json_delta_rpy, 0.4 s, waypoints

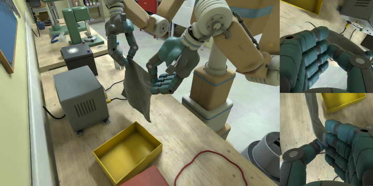R 574 -54 1182, 14 48 -86, 98 -18 5, 0, tips 0 -12 181, 43 8 184, 14 8 184, -14 8 184, -43 8 184. L 541 155 1177, 26 -44 -86, 50 -70 51, 0, tips 0 13 181, 43 -6 184, 14 -6 184, -14 -6 184, -43 -6 184. Camera 823 552 1514, -36 -69 -63, -87 50 -6

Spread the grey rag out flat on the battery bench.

{"right": {"position": {"x": -2.5, "y": -1.4, "z": -11.7}, "rotation": {"roll": -1.3, "pitch": 0.0, "yaw": -2.5}, "thumb": {"thumb_x": 0.0, "thumb_y": 10.5, "thumb_z": -4.1}, "index": {"index_x": 0.0, "index_y": -4.3, "index_z": -1.7}, "middle": {"middle_x": 0.0, "middle_y": -4.3, "middle_z": -1.7}, "ring": {"ring_x": 0.0, "ring_y": -4.3, "ring_z": -1.7}, "little": {"little_x": 0.0, "little_y": -4.3, "little_z": -1.7}}, "left": {"position": {"x": -3.1, "y": -1.2, "z": -10.9}, "rotation": {"roll": -0.1, "pitch": 2.2, "yaw": -0.3}, "thumb": {"thumb_x": 0.0, "thumb_y": -10.0, "thumb_z": -4.1}, "index": {"index_x": 0.0, "index_y": 4.9, "index_z": -2.0}, "middle": {"middle_x": 0.0, "middle_y": 4.9, "middle_z": -2.0}, "ring": {"ring_x": 0.0, "ring_y": 4.9, "ring_z": -2.0}, "little": {"little_x": 0.0, "little_y": 4.9, "little_z": -2.0}}}
